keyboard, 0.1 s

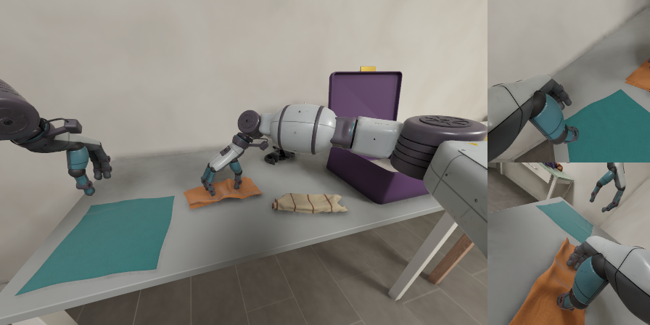R -72 389 537, -1 100 0, -94 0 -33, 72, tips 21 10 153, 30 103 155, 6 102 154. L -414 274 414, -1 100 1, 22 1 -98, 56, tips 21 -20 153, 30 -96 155, 5 -96 155. Base. Head -16 28. Camera 1209, 0 47 88, 100 0 0

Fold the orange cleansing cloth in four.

R> z3 thumb 0 2 0 index 0 -1 0 L> x1
